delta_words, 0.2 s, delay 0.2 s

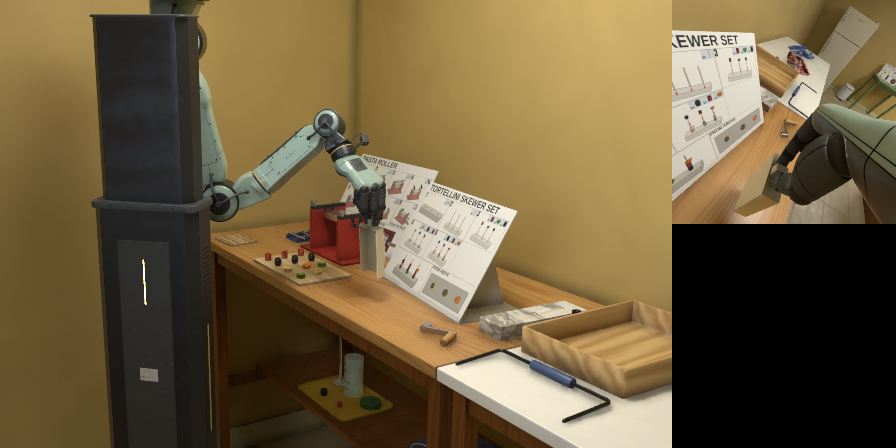R 92 464 2027, 10 99 9, 56 2 -83, 0, tips 19 43 148, 22 70 150, 8 54 76, -13 50 69. Base. Camera 1523, 0 23 97, 100 -1 0

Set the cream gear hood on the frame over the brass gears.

R left 38 up 5 away 97 tipaway 3 ccw 13 tipright 2 open 1t502518494i503482493m500500499r500502499 B500500500
